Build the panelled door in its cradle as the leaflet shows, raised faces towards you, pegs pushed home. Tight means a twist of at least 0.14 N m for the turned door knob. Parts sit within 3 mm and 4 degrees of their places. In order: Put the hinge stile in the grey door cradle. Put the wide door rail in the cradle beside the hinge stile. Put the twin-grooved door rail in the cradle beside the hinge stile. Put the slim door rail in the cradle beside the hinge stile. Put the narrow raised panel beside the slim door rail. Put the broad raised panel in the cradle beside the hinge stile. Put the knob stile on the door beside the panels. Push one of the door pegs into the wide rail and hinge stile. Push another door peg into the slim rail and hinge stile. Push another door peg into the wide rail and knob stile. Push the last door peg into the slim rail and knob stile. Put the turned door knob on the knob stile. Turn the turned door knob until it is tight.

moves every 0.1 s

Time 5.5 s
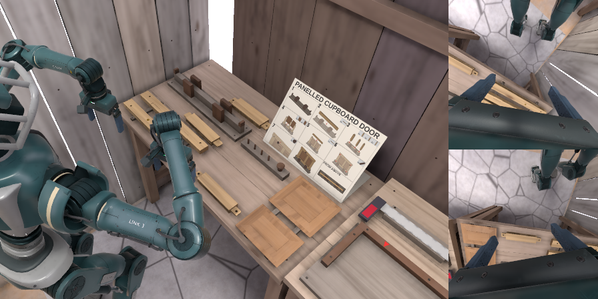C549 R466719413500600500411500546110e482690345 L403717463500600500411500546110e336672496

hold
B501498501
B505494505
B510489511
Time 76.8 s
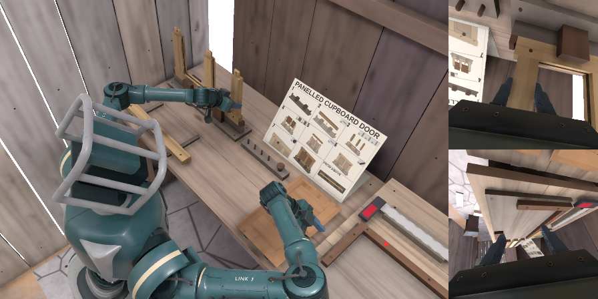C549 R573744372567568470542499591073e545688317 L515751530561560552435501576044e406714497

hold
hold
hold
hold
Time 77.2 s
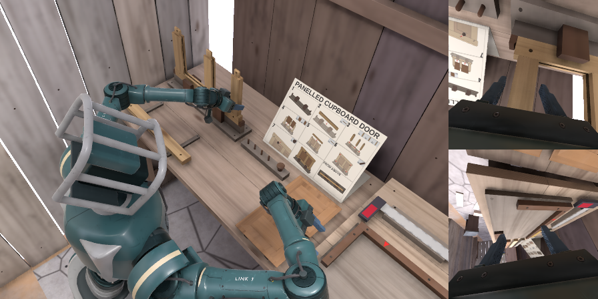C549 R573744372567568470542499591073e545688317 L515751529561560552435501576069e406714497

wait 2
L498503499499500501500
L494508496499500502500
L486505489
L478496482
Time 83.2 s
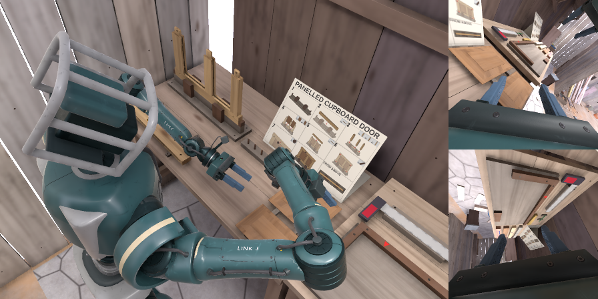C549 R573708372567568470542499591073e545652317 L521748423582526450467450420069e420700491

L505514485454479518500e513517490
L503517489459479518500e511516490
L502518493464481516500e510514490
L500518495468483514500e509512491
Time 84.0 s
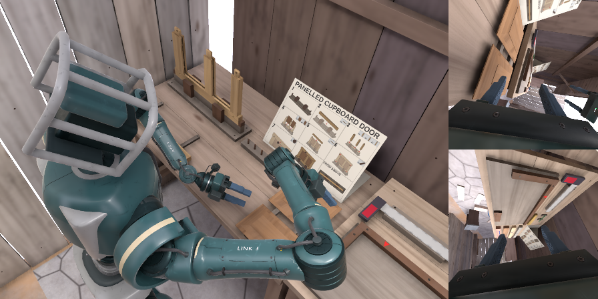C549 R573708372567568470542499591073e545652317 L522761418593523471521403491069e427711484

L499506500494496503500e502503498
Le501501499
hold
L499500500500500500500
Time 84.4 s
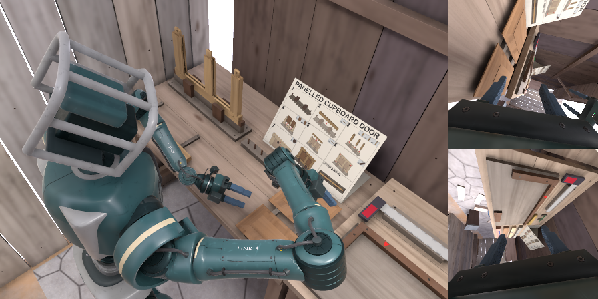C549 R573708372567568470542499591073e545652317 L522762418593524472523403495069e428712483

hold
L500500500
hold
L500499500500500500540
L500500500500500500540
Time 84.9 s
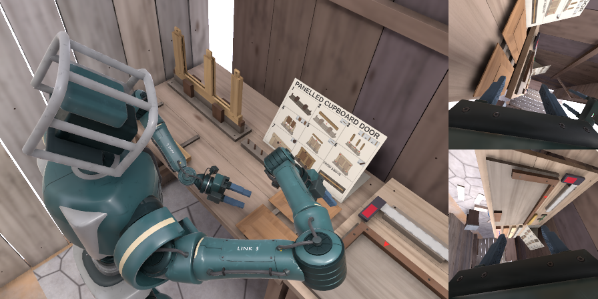C549 R573709372567568470542499591073e545652317 L522762418593524472523403495076e428712483

L500500500500500500539
hold
hold
hold
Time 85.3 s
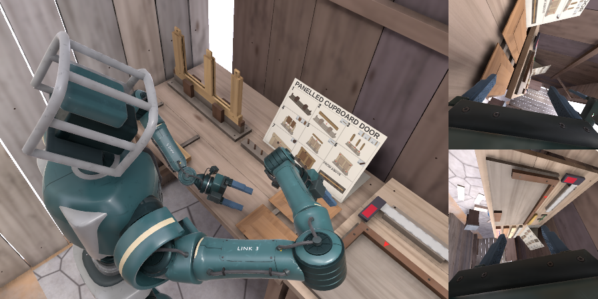C549 R573709372567568470542499591073e545652317 L522762418593524472523403495110e428712483

hold
hold
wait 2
L500506500499500497500
L501513500498500494500
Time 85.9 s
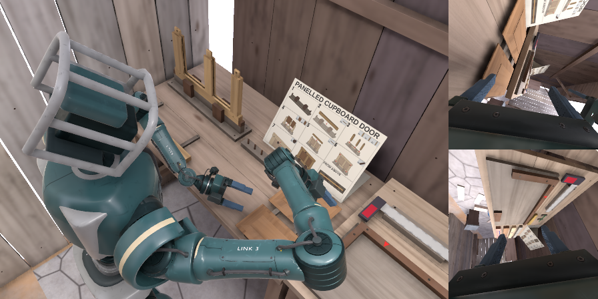C549 R573709372567568470542499591073e545652317 L522762418594522472522402495110e427713483

L501520500498499492500
L501523500498499492500e500521485
L500520499e503513488
L501512499
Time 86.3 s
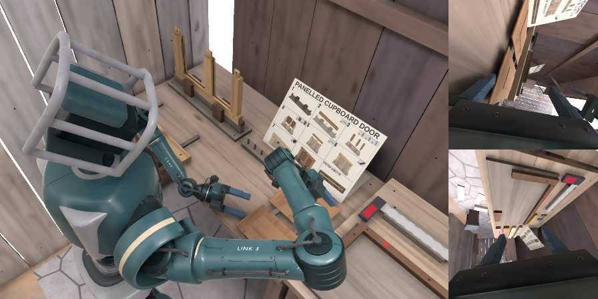C549 R573708372567568470542499591073e545652317 L522771418595512472512401498110e426722477

L501505499500500500500
hold
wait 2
L500501501
L500503501
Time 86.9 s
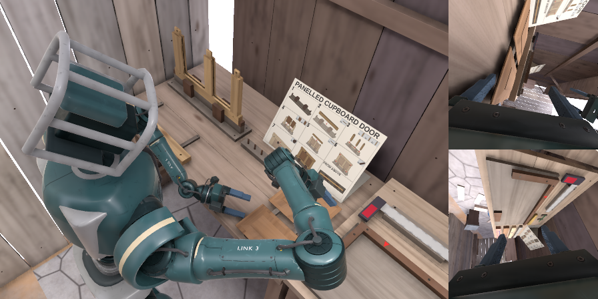C549 R573709372567568470542499591073e545652317 L523772418595512472512401498110e426722476

L500504500
L500504500
L500504500
L500500500
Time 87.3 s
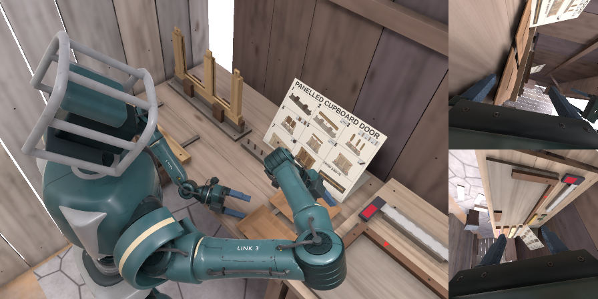C549 R573708372567568470542499591073e545652317 L523774418595512472512401498109e427723476

hold
hold
hold
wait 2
L504500499
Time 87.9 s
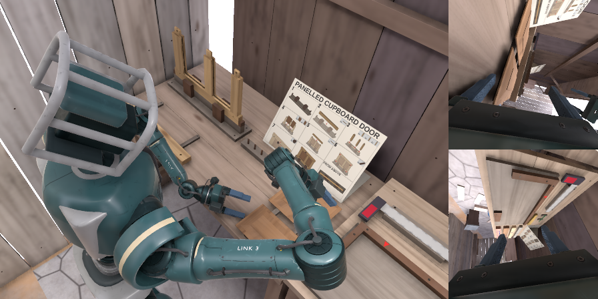C549 R573709372567568470542499591073e545652317 L523773418595512472512401498110e427723476

L508499498
L513499496
L516499495
L517500495
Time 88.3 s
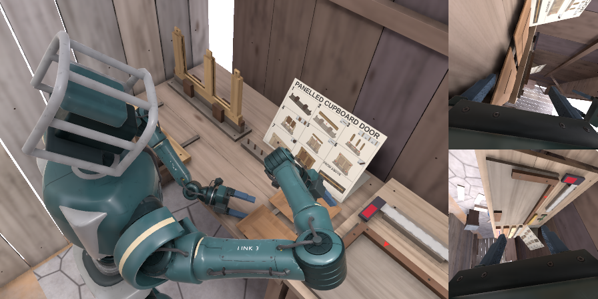C549 R573709372567568470542499591073e545652317 L527773416595512472512401498110e430724474

L517500495
L515500495
L512499496
L507499498
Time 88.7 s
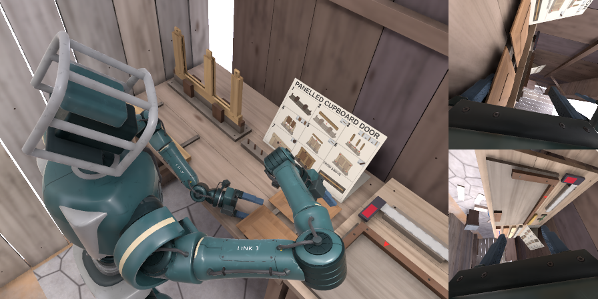C549 R573709372567568470542499591073e545652317 L533773415595512472512401498110e434724471

hold
L500500500
hold
L500500500500500500460
L500500500500500500460
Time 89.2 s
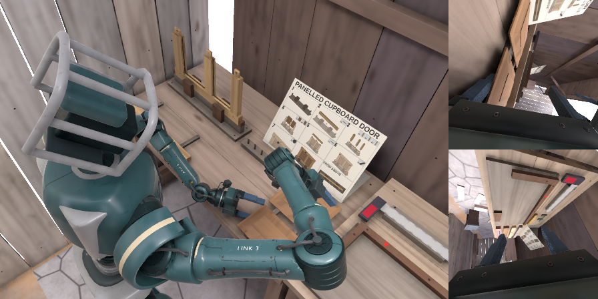C549 R573709372567568470542499591073e545652317 L534773414595512472512401498104e435724470

L500500500500500500460
L500500500500500500460
L500500500500500500460
L500500500500500500460
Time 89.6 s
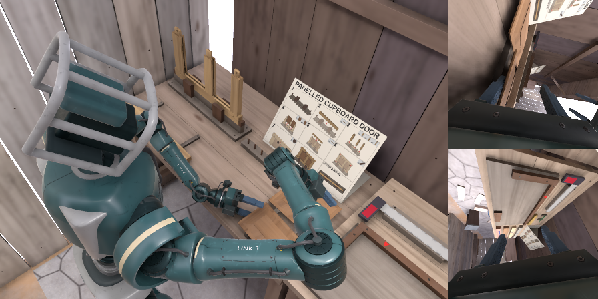C549 R573709372567568470542499591073e545652317 L534773414595512472512401498068e435724470

L500500500500500500460
L500500500500500500460
L500500500500500499460
L500500500500500499460
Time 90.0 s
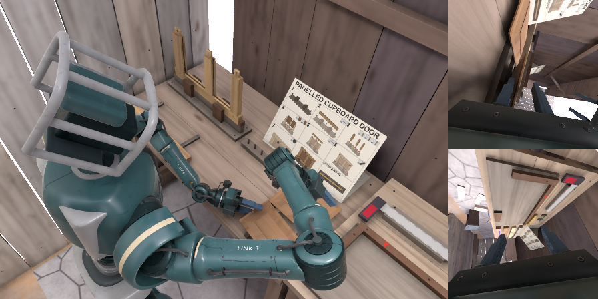C549 R573709372567568470542499591073e545652317 L534773414595511472511401498032e435724470

L500500500500500500463
hold
hold
hold
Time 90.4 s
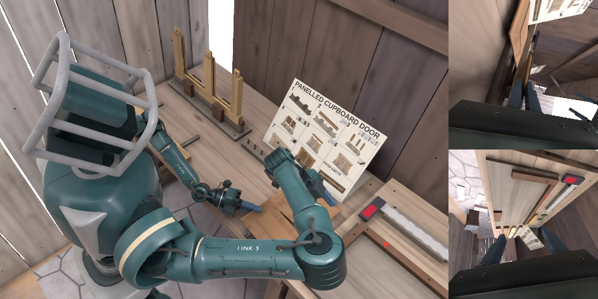C549 R573709372567568470542499591073e545652317 L534773414595512472512401498009e435724470

hold
hold
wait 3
L500500499500500501500
L501501499500500502500
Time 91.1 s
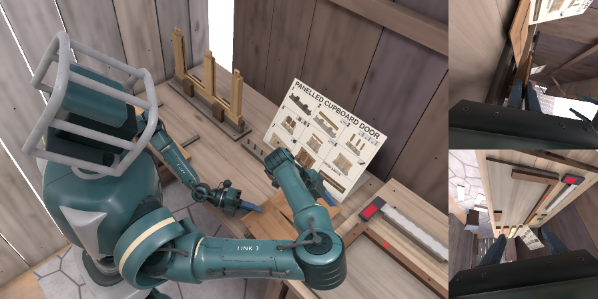C549 R573709372567568470542499591073e545652317 L534773414595512472512401498008e435724470

L502501499500500502500
L502501499500500502500
L501501499500500502500
L501500499500500503500
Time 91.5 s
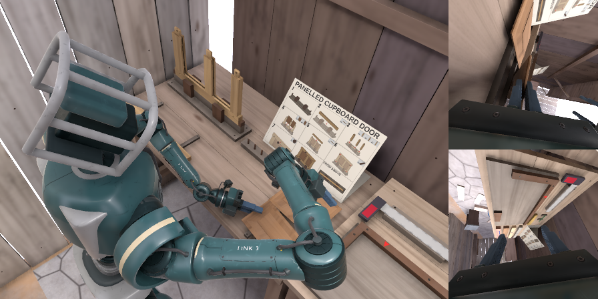C549 R573709372567568470542499591073e545652317 L535774414595517473516401497008e435724470

L502500500501500503500
L502501500501500502500
L501502499500501502500
L501501499500500502500
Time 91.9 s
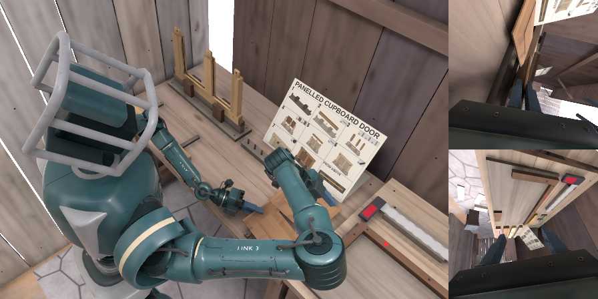C549 R573709372567568470542499591073e545652317 L536775414594521472520402495008e436723471

L501501500501500503500
L501501500501500503500
L502502500500500503500
L502502499500500503500
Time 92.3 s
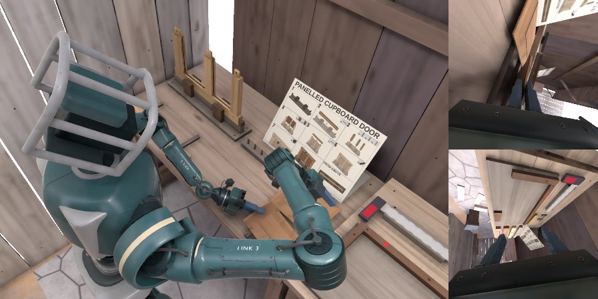C549 R573709372567568470542499591073e545652317 L536775414593524473524403494008e437722471

hold
hold
hold
L500495500
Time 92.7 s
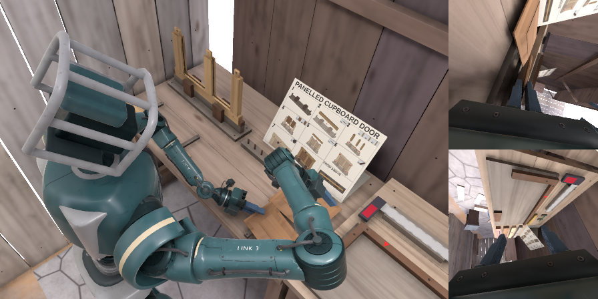C549 R573709372567568470542499591073e545652317 L537775413593526473525403494008e438722471

L499488501501500501500e503489508
L495474503503502500500e503476517
L491461505506505500500e500465525
L487451508508508499500e498455529
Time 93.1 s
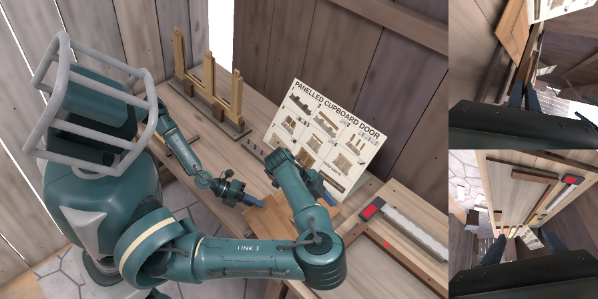C549 R573709372567568470542499591073e545652317 L534763415591529470526404486008e439712477

L484448510509510499500e496447529
L481446511511511499500
L480448511512511499500
L484460509510509499500
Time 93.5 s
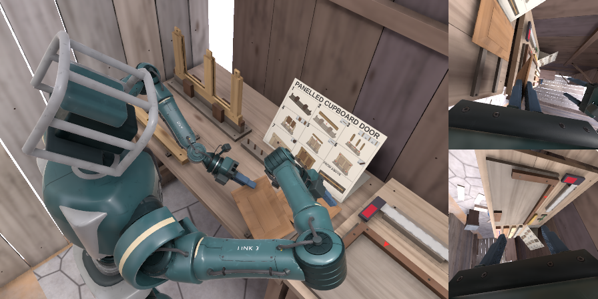C549 R573709372567568470542499591073e545652317 L526742420586534462522408467008e436688489

L490474506506506500500
L495487503
hold
L500499500500500499500
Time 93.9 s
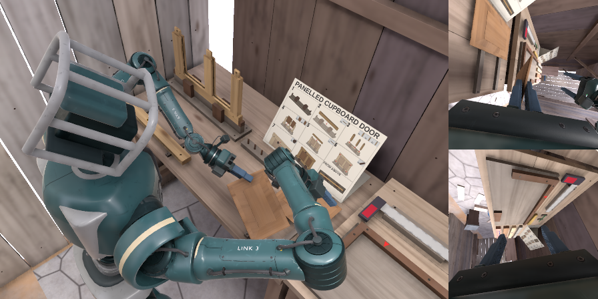C549 R573709372567568470542499591073e545652317 L523738421584536460521410463008e434679491

hold
hold
B501503498
B503509495
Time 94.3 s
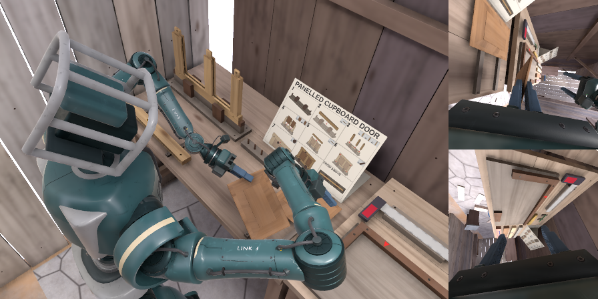C549 R573709372567568470542499591073e545652317 L524737421584536460520410462008e434679491

B506516492
B509522489
B511527486
B512530483
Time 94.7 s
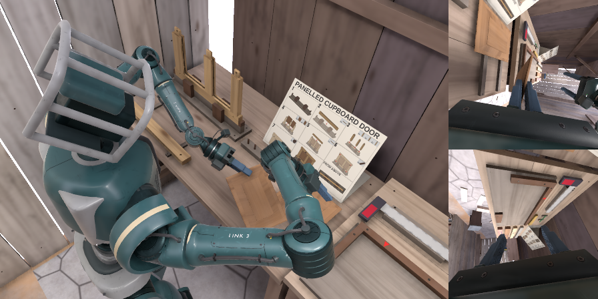C549 R570709377566568467545499589073e540652322 L523737428583536457519410461008e435679500

B513533482
L500500500499500500500 B513535481
B514536481
B514534481
